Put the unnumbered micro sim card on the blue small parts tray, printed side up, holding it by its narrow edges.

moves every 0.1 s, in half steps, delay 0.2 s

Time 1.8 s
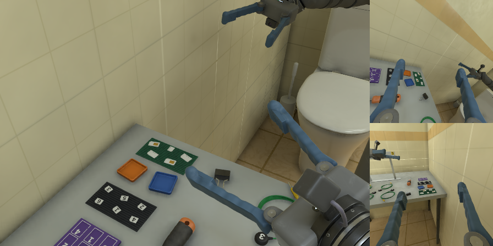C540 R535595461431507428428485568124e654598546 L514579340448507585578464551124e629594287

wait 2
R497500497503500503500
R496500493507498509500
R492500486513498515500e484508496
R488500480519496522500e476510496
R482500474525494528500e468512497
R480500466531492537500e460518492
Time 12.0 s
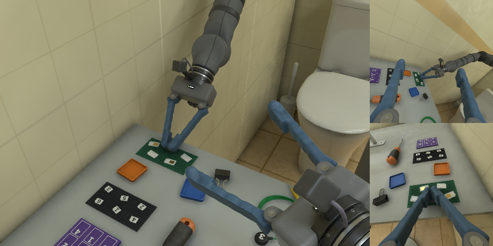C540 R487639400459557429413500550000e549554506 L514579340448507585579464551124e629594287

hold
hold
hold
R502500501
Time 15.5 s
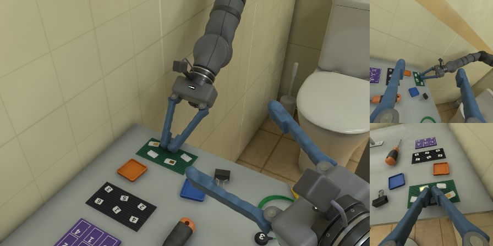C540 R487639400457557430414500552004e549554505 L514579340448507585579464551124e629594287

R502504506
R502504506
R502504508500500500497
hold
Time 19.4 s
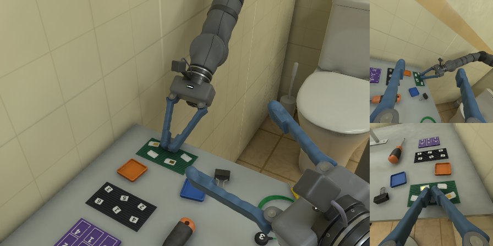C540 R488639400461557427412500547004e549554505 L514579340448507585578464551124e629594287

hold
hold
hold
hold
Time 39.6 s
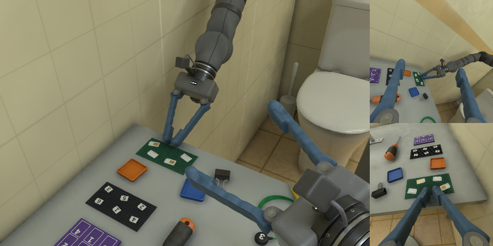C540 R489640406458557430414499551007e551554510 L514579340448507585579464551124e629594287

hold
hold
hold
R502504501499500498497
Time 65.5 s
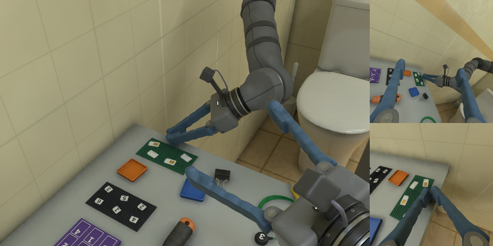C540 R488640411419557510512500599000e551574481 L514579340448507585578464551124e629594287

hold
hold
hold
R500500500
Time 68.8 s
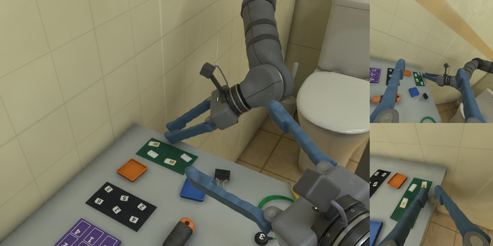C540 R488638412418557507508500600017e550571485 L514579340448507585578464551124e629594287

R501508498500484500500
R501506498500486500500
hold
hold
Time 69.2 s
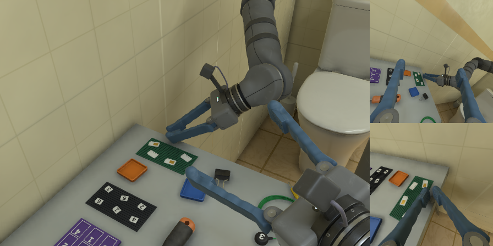C540 R488639411418557501501500600007e550570488 L514579340448507585579464551124e629594287

R499504498
R499506498
R500508500
R500506500500502500500
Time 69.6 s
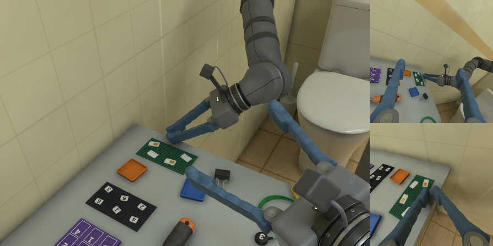C540 R488639411418557499499500600007e550570488 L514579340448507585578464551124e629594287

R501504502500514500500
R501504502500528500500
R501504502500538500500
R502504501499542498500e511536435
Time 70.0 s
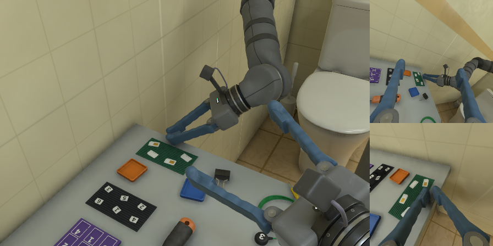C540 R488640411418557502502500600007e550572486 L514579340448507585578464551124e629594287

R502504501499542498500
R502504501499542498500
R504504501500542500500
R504504501500542500500
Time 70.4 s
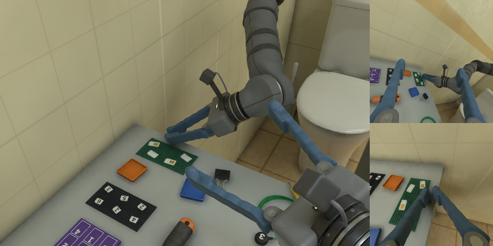C540 R488640412421557523528500596007e552577475 L514579340448507585578464551124e629594287

R502504501500544500500
R502504501500544500500
R502504501500544500500
R503504503500540500500
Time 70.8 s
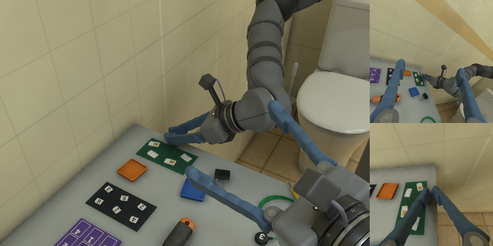C540 R488640412429557542551500586007e556582463 L514579340448507585578464551124e629594287

R502504501500528500500
hold
R501500502
R499496502498500501511
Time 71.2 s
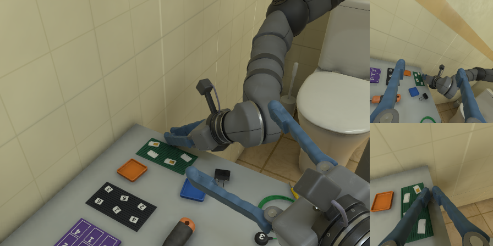C540 R489640412438557554565500576006e559583453 L514579340448507585578464551124e629594287

R496490501500486500500
R496486501500470500500
R496486501500458500500e471482587
R494492502500454500500
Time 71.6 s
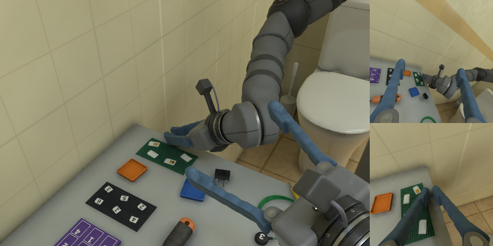C540 R489638413435557550561500579018e558583457 L514578340448507585579464551124e629594287

R496496501500452500500
R498500499500452500500
R497500497500452500500
R499500496500452500500
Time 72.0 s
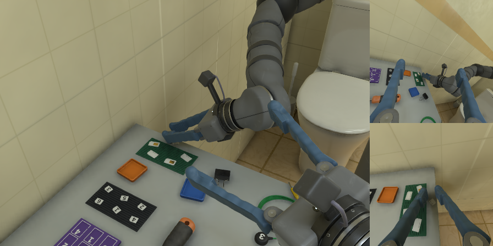C540 R488637413425557533540500592018e553579472 L514579340448507585579464551124e629594287

R498502494499452498500
R498502494499452498500
R498500494499452498500
R500500494500452500500e489446565
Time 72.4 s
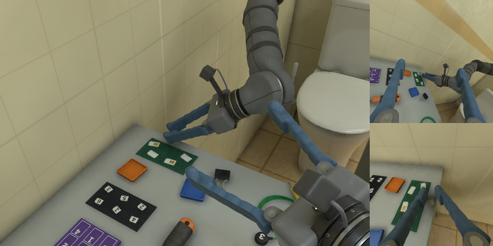C540 R487637412419557511514500599018e550573484 L514579340448507585579464551124e629594287

R500500494500450500500
R501500496499450498500
R501500496499450498500
R501500496499452498500
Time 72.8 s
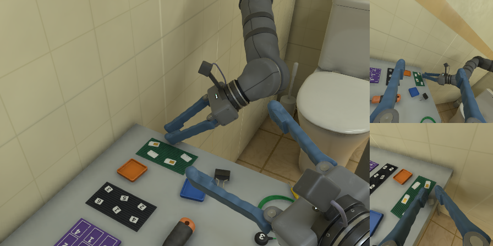C540 R487637410419557486482499598018e549564494 L514579340448507585579464551124e629594287

R502500493498452499500
R501500496498452501500
R503500495500450500500
R503500495500450500500
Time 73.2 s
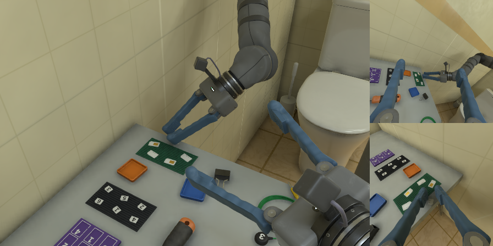C540 R487638410425557467459500591018e549557503 L514579340448507585578464551124e629594287

R503498495499450498500
R503500497499452498500
R503500497499452498500
R505502496499452498500
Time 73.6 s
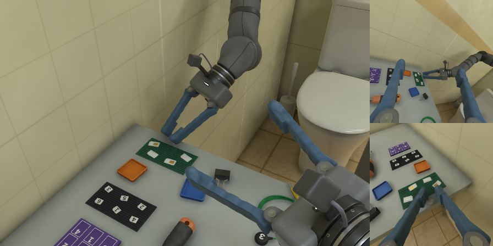C540 R488637409437557447435500576018e550552508 L514579340448507585578464551124e629594287

R505500496500450500500
R505500496500452500500
R504500499500466500500
hold
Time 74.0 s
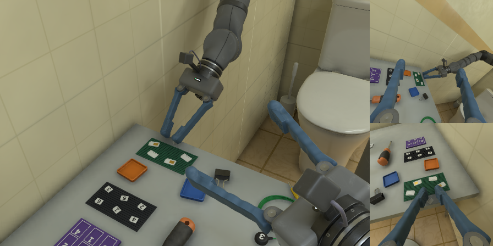C540 R488637408454557432417499556018e551551511 L514579340448507585578464551124e629594287

hold
hold
hold
R502500499499496498491
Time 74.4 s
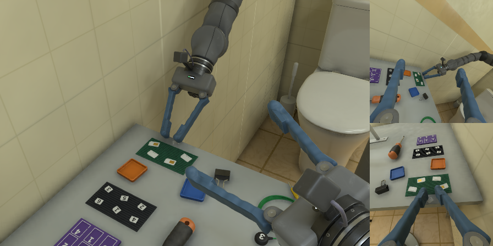C540 R489638408462557427411499546018e551552512 L514579340448507585578464551124e629594287

R504500499499492498500
R506502498500486500500
R508504498500478500500
R510506497500472500500
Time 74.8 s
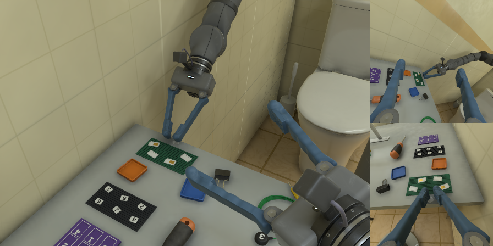C540 R489638408465558426410500543007e551552512 L514579340448507585578464551124e629594287

R510506499498470501500
R508506498498474501500
R506506500500482500500
R502506499500488500500
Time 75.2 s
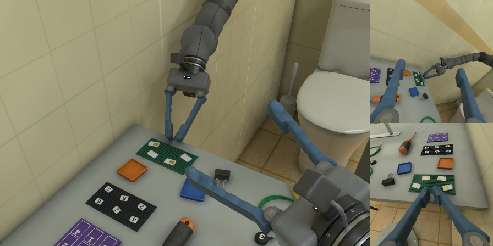C540 R491639408477557421404500528007e552556512 L514579340448507585578464551124e629594287

R502508499
R500508500
R500506500500502500500
R500504500500516500500
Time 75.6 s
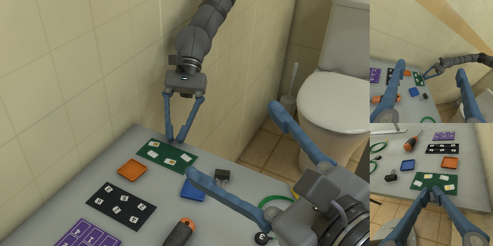C540 R491640408481557420403500523007e552557511 L514579340448507585578464551124e629594287

R498504501500530500500
R498504501500540500500
R496504501500544500500
R496504501500544500500
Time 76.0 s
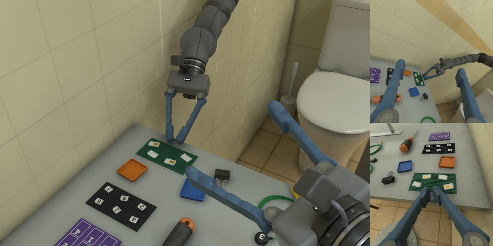C540 R491640407471557423406500535007e552556512 L514579340448507585579464551124e629594287

R497504503499544498500
R497504503501546498500
R499504502501546498500
R499504504502546499500
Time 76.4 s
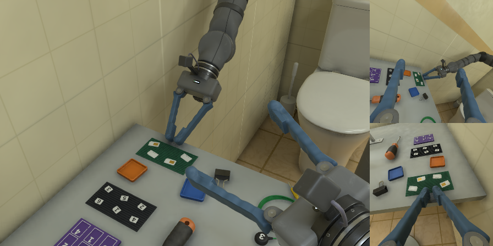C540 R490640408451557434420500560007e551553512 L514579340448507585579464551124e629594287

R497504505500546500500
R499504504500546500500
R499504504502546499500
R499504504502546499500
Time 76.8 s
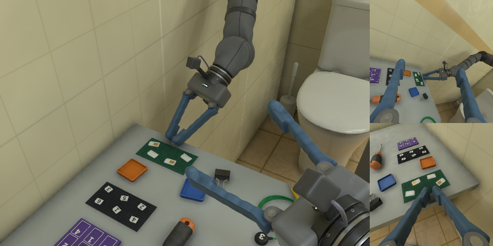C540 R489640408435557449438500579007e550554508 L514579340448507585579464551124e629594287

R499504504502544499500
R499504504499532498500
R501504502
hold
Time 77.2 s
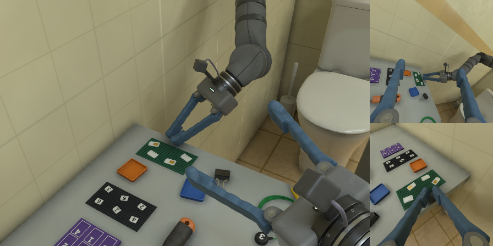C540 R489640409426557464456500590007e549559502 L514579340448507585578464551124e629594287

hold
hold
R501504502502514499500
R501504504502528499500
R501504504500540500500
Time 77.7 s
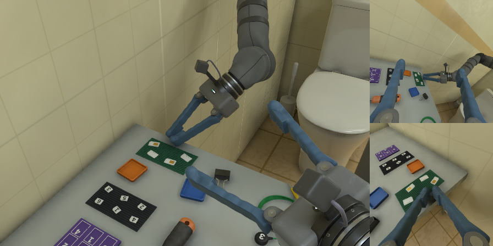C540 R489640409425557467460500591007e549560501 L514579340448507585579464551124e629594287

R501504504500544500500
R500504506500544500500
R500504506502544499500
R502504506502544499500
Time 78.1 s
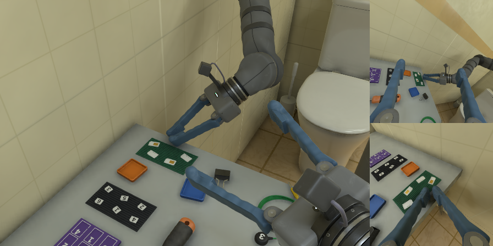C540 R489640410420557482478500598007e549567495 L514579340448507585578464551124e629594287

R502504506500546500500
R501504504500546500500
R501504504500544500500
R503504503500544500500e515538429
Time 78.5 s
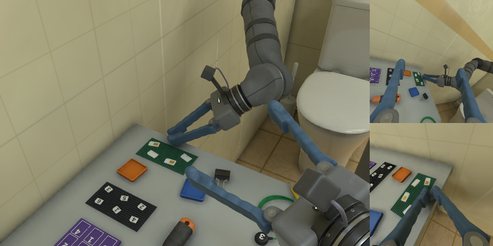C540 R489640411418557505507500600007e551575485 L514579340448507585578464551124e629594287

R504504505500544500500
R504504505500544500500
R504504505502546499500
R503504503501546498500
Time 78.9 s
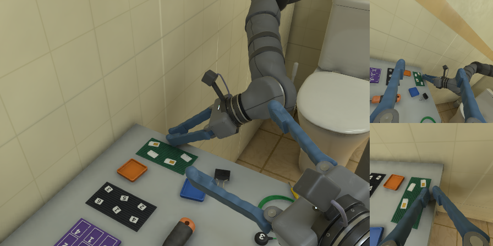C540 R489640411421557523528501596007e554581474 L514579340448507585578464551124e629594287

R503504503499544498500
R503504503500544500500
R504504505500542500500
R505504503500530500500
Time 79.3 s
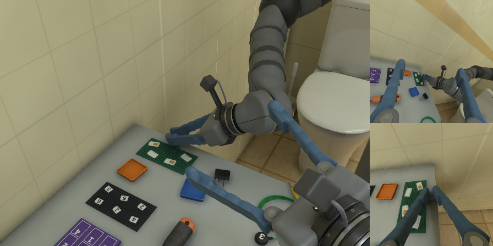C540 R489640412430557542551500586007e558585461 L514579340448507585578464551124e629594287

hold
R502500501500506500500
R502496501500500500511
R498490501500486500500
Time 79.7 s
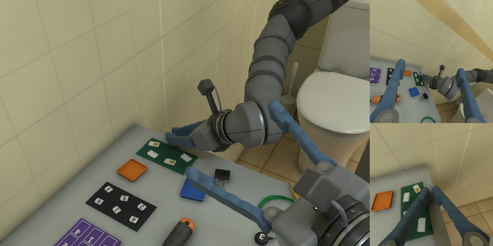C540 R490640412437557553564500577007e560586454 L514579340448507585578464551124e629594287

R496486501500470500500
R494486502500458500500e470482585
R496492501500454500500e470474592
R498496499500452500500
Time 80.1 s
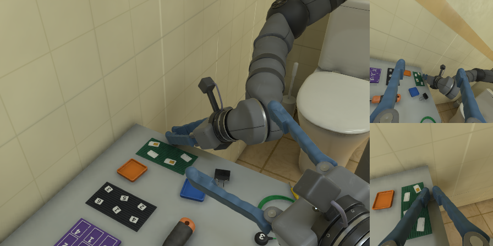C540 R489638412431557544554500584018e558585462 L514579340448507585579464551124e629594287

R498500499500452500500
R497500497500452500500
R497500497500452500500
R498500494499452498500
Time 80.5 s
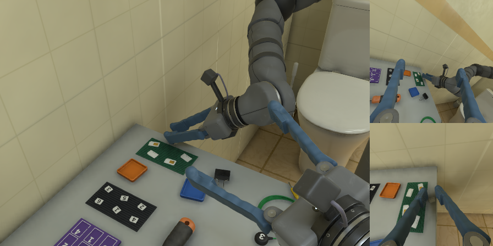C540 R489637412422557526532500595018e553580476 L514579340448507585579464551124e629594287

R498502494499452498500
R498502494499452498500
R499500496500452500500
R501500496500452500500
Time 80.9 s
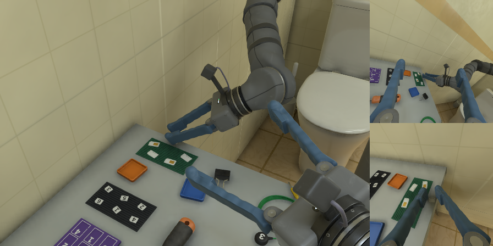C540 R488638411418557501502500600018e551572488 L514579340448507585579464551124e629594287

R501500496500452500500
R500500494499452498500e494444554
R500500494499452498500e496444551
R501498496499452498500e499446548
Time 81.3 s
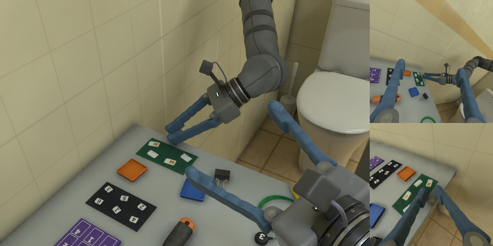C540 R488638410420557479475499597018e550564498 L514579340448507585579464551124e629594287

R503500495499452498500e502452545
R503498495500452500500e503456541
R503500495498452501500
R503500495499452498500
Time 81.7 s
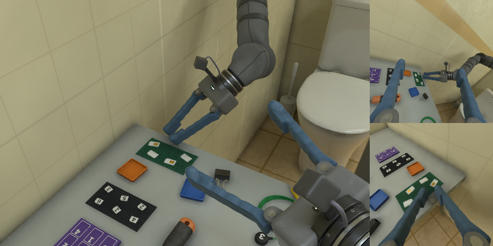C540 R488637409429557459450499586018e549556505 L514579340448507585578464551124e629594287

R503500497499450498500
R505500496499450498500
R505500496500452500500
R505500496500452500500
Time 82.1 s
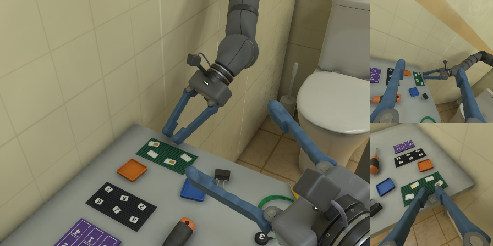C540 R489637408443557441428500569018e550551510 L514579340448507585578464551124e629594287

R505500496500454500500
R504500499499466498500
hold
hold
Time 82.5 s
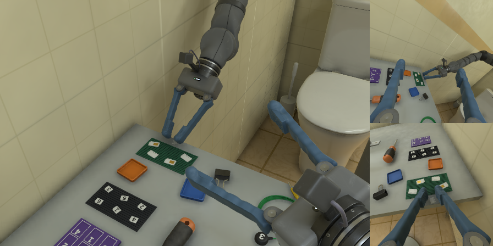C540 R489637408458557430414499550018e551551512 L514579340448507585578464551124e629594287

hold
hold
R500502500498496501489
R502502499500492500500
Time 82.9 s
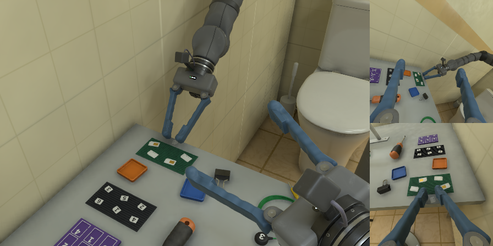C540 R490637408462558427411500546018e551552512 L514579340448507585578464551124e629594287

R501506498500482500500
R503506497500476500500
R503508497500476500500
R502506499500480500500
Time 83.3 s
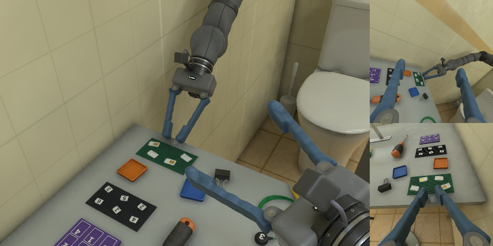C540 R490638407468557424408500538004e551553512 L514579340448507585578464551124e629594287

R502504499
hold
hold
hold
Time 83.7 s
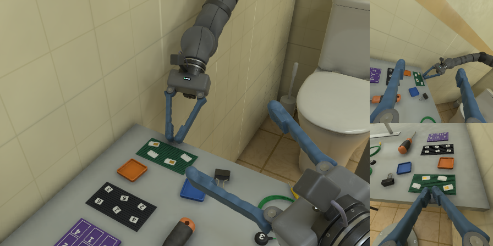C540 R490639407475557422405500530004e551555511 L514579340448507585578464551124e629594287

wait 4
R500502500
R500506500
R500508500
R499508498
R498506501500512500500
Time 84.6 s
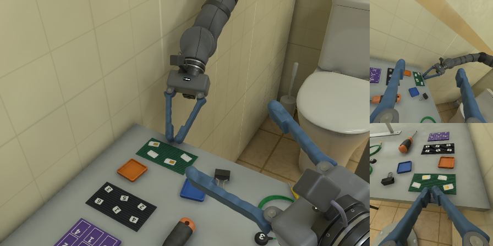C540 R490640407475557422405500530004e551556511 L514579340448507585578464551124e629594287

R499506502500524500500
R499506504500534500497
R500506506500538500500
R500506506500540500500
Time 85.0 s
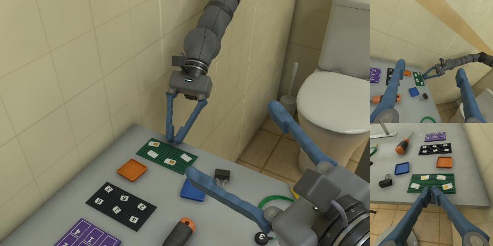C540 R490640407465557426409500543001e552555512 L514579340448507585579464551124e629594287

R500506508499540498500
R502506508499540498500
R502506508501540498500
R502506506502540499500
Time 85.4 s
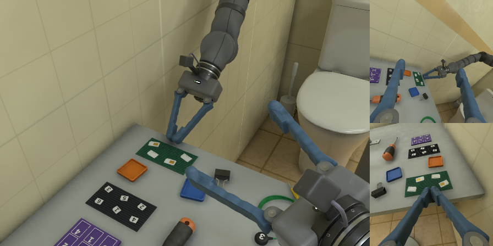C540 R490640408449557435422500562000e551554512 L514579340448507585579464551124e629594287

R502506506502538499500
R502506506500528500500
hold
hold
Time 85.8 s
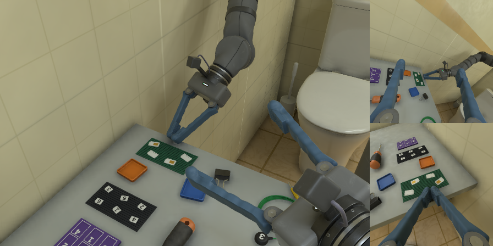C540 R490640409437557447435500576000e551555510 L514579340448507585579464551124e629594287

R502504501
R502500499
R502498499501498498506
R502494499501486498500
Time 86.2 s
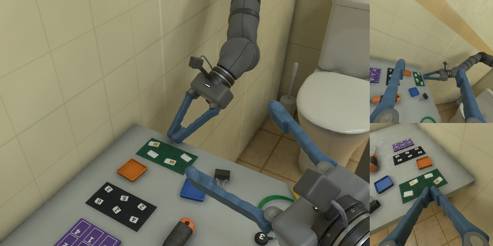C540 R490640410437557447436500577000e551555509 L514579340448507585578464551124e629594287

R501490498500474500512
R500488500500464500500
R498490501500462500500
R498492501500470500500
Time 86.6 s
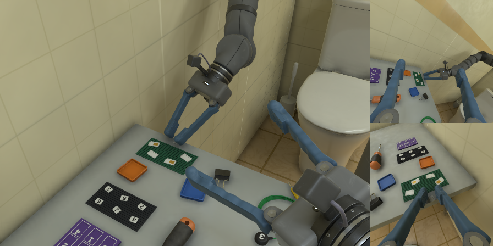C540 R490638409445557439426500567018e551552511 L514579340448507585579464551124e629594287

hold
hold
hold
hold
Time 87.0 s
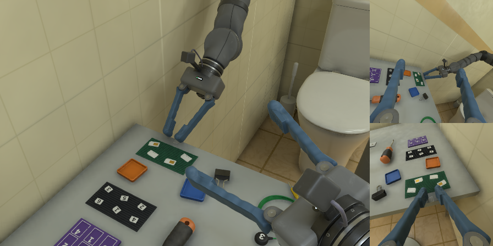C540 R490638409451557434419500559018e551551513 L514579340448507585578464551124e629594287

R502502499500504500489
R503504497501508502500
R505508495502510501500
R503510495502512501500
hold
